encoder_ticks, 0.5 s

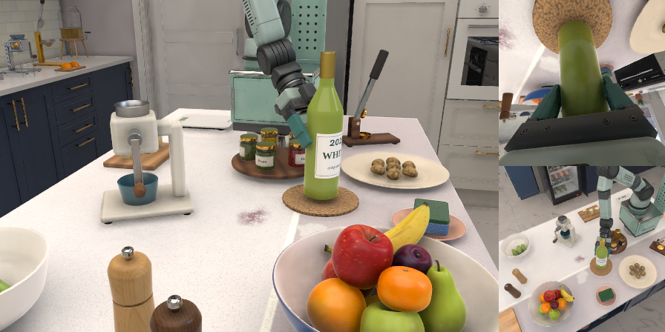R joints 7 46 27 129 156 27 159, 436 195 149, 42 55 -72, -80 61 0, 77. Camera 1406 313 434, -90 -26 -34, -28 96 -1
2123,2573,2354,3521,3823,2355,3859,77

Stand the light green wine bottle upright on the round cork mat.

2120,2594,2345,3519,3820,2379,3848,67
